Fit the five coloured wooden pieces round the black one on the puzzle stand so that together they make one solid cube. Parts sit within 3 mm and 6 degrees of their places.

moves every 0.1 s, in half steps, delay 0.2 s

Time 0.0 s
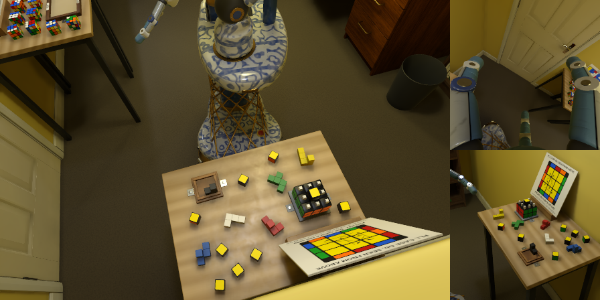C562 R434616403417547469464498593142t500418647i571541647m429541647e552588471

hold
R507504490505498498500t500506500i495497500m505497500
R518510475511494494500t500512500i490494500m510494500
R533520456520490489500t500511500i490494500m510494500
R546530437526484485500t500509499i491495499m509495499
R556538424528482482500t500506500i491495500m509495500
R561540418528480482500t500505500i490495500m510495500
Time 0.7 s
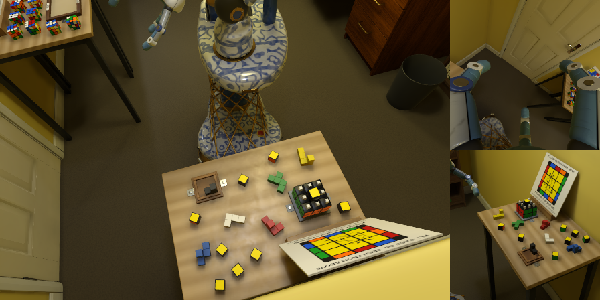C562 R439619397421554471460491591124t500430647i560535647m440535647e550586470

R562542416528478482500t500506500i490494500m510494500
R562542416526476481500t500507500i490494500m510494500
R559544417523476482500t500508500i490494500m510494500
R561546418523476482500t500508500i490494500m510494500
R560548415523476482500t500508500i490494500m510494500
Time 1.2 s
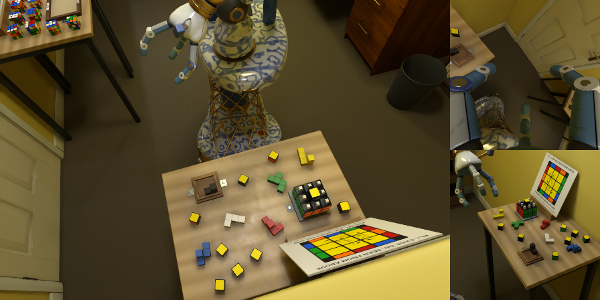C562 R455630376436572473442476578095t500440647i546527647m454527647e539577463

R560548415522474481500t500508500i490494500m510494500
R559550417520474480500t500508500i489494500m511494500
R558548419517474481500t500510500i489494500m511494500
R559546417515474481500t500512500i489494500m511494500
R561550418515472481500t500512500i495497500m505497500
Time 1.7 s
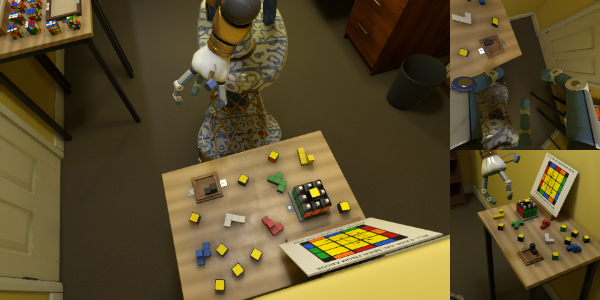C562 R472643355453585478423472558064t500452647i531518647m469518647e521569447

R558554419513472480500t500512500i495497500m505497500
R556558420513472482500t500513500
R555558422511472481500t500504499i492496498m508496498e523548414
R557560422511472481500t500513495i481489491m519489491e529558415
R557562422509474480500t500501500i499499500m501499500e529568415
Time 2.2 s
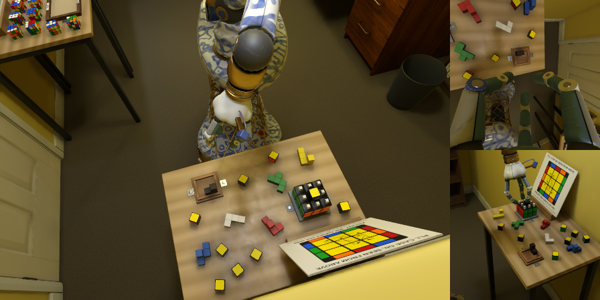C562 R488657334471594482409479534037t500471647i522513647m478513647e523576425

R554566423508474482500t500501501i506503502m494503502e524574417
R551568424506472481500e521580419
R550572428506472481500e515586423
R546576431504474482500e509592427
R545582435504476482500e501596435
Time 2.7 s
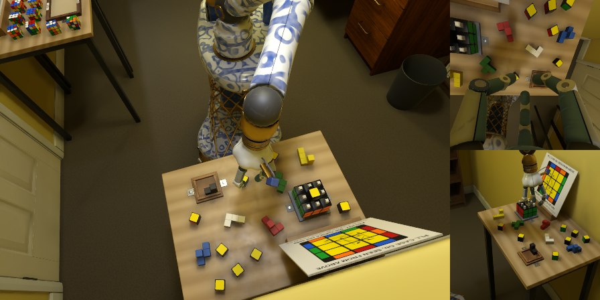C562 R503673315491599486401492510033t500474646i520512646m480512646e530594403

R539586443503478484500e495594443
R532590453502482486500e486582452
R522582466500488489500
R511564481498494495500
R503540493
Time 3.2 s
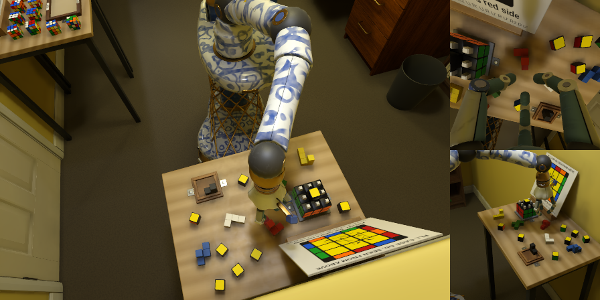C562 R515695301506599491400505492034t500474646i522512647m478512647e530618386

hold
hold
R498500499
hold
R499508497
R499520497500502500500
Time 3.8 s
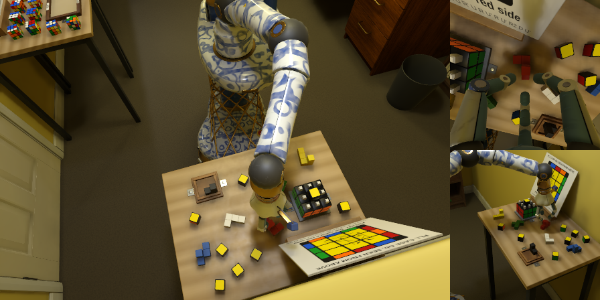C562 R516702299507599490401506490034t500474646i522512647m478512647e529624383

R500532496
R500540496498502499500
R501538498498502499500
R501528498
R500516500
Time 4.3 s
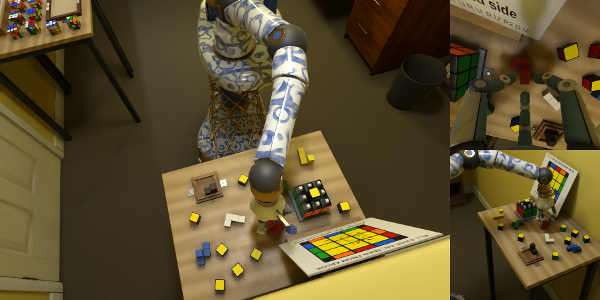C562 R516708298507599489401507491034t500474646i522512647m478512647e529627382

hold
hold
hold
Rt500505500i496498500m504498500
hold
Rt500505500i496498500m504498500
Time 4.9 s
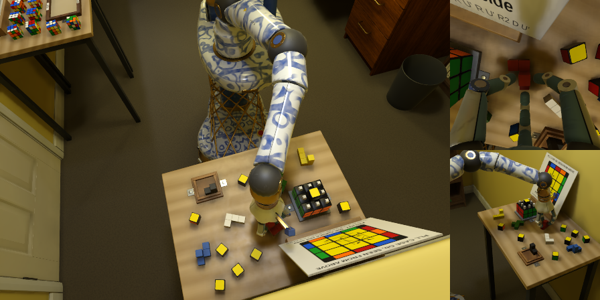C562 R516712298508599489401507492034t500474646i522512647m478512647e529629382

Rt500505500i496497500m504497500
Rt500505500i496498500m504497500
Rt500502499i496498498m503498498
Rt500503498i494497497m505498497
Ri495496497
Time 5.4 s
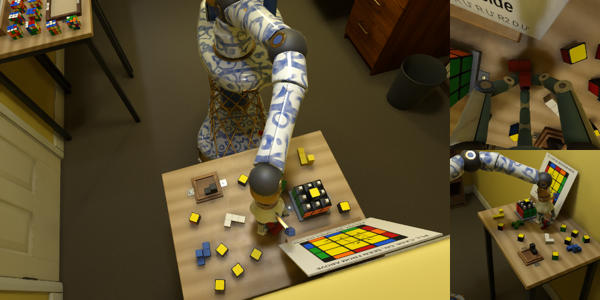C562 R516712298508599489401507492022t500481647i517510647m484509647e529629382

Rt500505498i496495498m504498499
hold
hold
hold
R500492500
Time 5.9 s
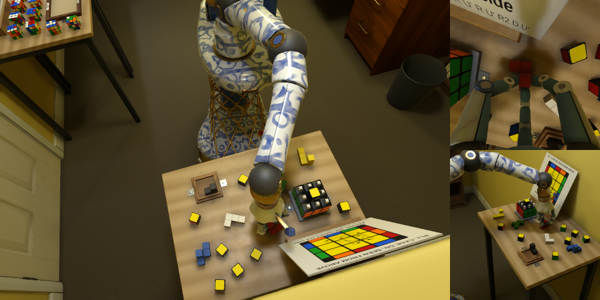C562 R516712298508599489401507492016t500482646i514510646m489506644e529629382

R500484500
R500474500
R500470500
R500470500i497494498
R500474500
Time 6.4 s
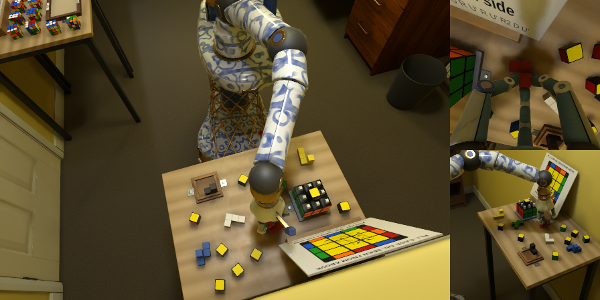C562 R516709298508599489401507492015t500482646i515510646m490506644e529628382

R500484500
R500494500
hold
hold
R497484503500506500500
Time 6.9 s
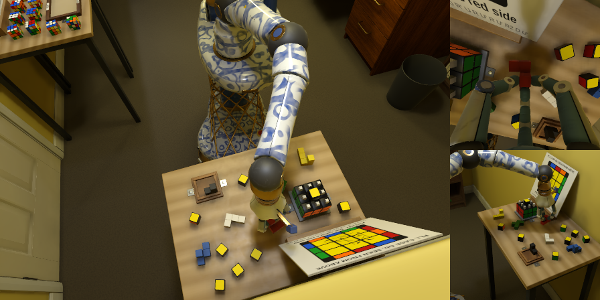C562 R516704298508599489401507492016t500482646i515510646m490506644e529625383

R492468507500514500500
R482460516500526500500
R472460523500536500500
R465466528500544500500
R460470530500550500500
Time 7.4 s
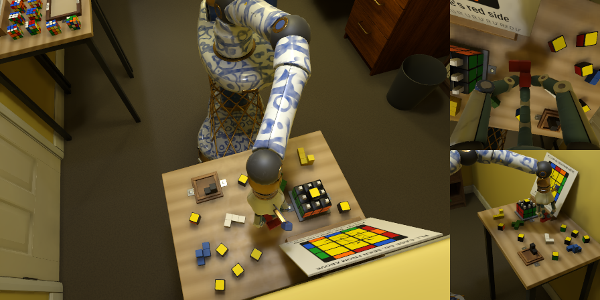C562 R513698300506599488400507505016t500482646i515510646m490506644e530622384

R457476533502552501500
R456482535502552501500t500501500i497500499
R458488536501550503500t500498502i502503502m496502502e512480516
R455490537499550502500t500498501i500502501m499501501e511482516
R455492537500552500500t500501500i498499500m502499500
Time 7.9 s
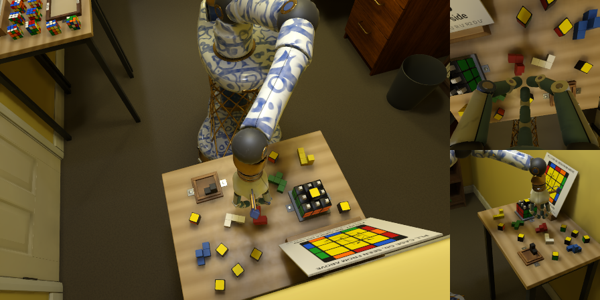C562 R502692308500599486413507548009t500486645i511505644m490506644e534615390

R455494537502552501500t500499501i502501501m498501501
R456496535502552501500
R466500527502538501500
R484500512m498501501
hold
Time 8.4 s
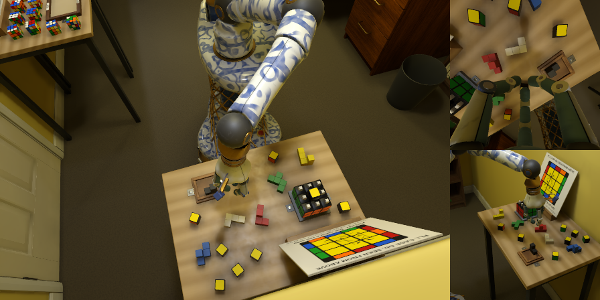C562 R490690318494599488443507582015t500484647i513507646m488507646e537613393

hold
R503500499501488498500t500495500i504503500m495503500
R503500497501476498500t500491500i508505500m492505500
R507500494502460496500
R510500491502446496500
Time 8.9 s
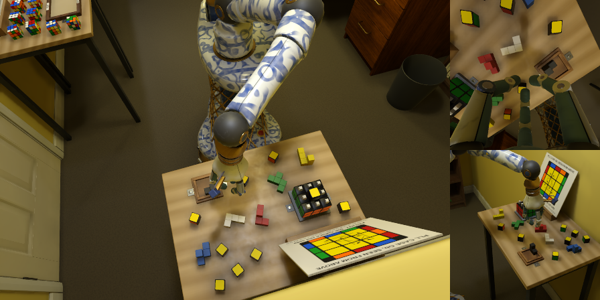C562 R490690318495599489442506581021t500481647i516509646m484509646e537613393

R511500490500440496500
R513502490499438493500m499500500
R513502490499436493500
R513502490496436494500
R513502490494436495500
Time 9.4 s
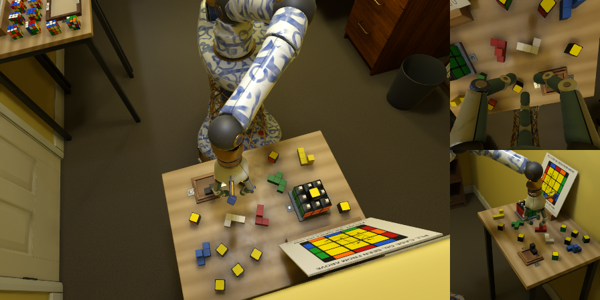C562 R493691316505599489410509543034t500475647i522513646m478513646e531609391

R514502489494436495500e484502491
R514504489494436495500e488510488
R516506489492436494500e492518488
R514504489487438494500e490512489
R514504489487438494500e490512489
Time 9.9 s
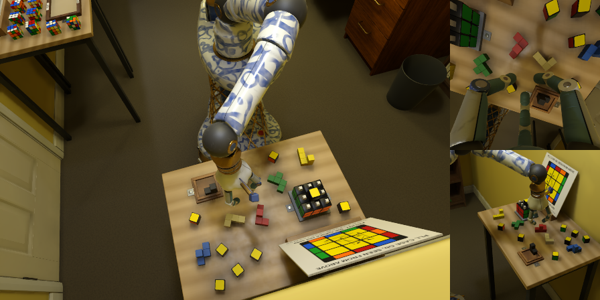C562 R497692313516598490402514486035t500475647i522513646m478513646e526609389

R514506489487438494500e490516487
R516508489485438493500e490516487
R516506489484438493500e492520488
R516506489481438494500e490518487
R514510489481438494500e483510490
